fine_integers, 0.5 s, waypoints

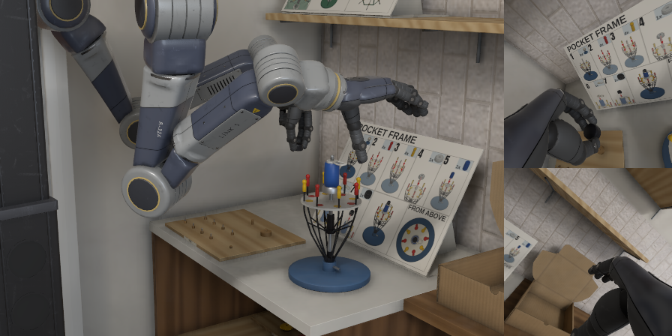R 380 -359 377, 57 -10 -82, 81 -14 58, 96, tips 15 -12 123, 21 106 124, 4 106 125, -13 107 122, -28 104 102. L 575 71 261, 1 0 -100, -94 -34 -1, 17, tips 15 -31 124, 24 -63 125, 6 -63 125, -10 -42 56, -22 -42 51. Base. Camera -487 -1110 597, 60 76 -24, 78 -62 0
38038,-35944,37692,20019,16944,5356,9600,1496,-1203,12307,2111,10565,12424,396,10634,12532,-1254,10669,12162,-2814,10436,10223,57491,7077,26093,-25710,17971,-59,1699,1521,-3059,12394,2441,-6264,12542,581,-6251,12471,-1028,-4177,5601,-2193,-4199,5109,0,0,0

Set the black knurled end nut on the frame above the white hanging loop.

38041,-35985,37667,20011,16942,5360,9600,1492,-1200,12307,2112,10562,12425,393,10631,12533,-1256,10666,12164,-2816,10434,10224,54531,-4217,30786,-26241,17282,49,204,1684,-4580,11940,2284,-5461,12311,630,-5531,12186,-1015,-4329,5531,-2152,-4199,5092,-11,-6,1
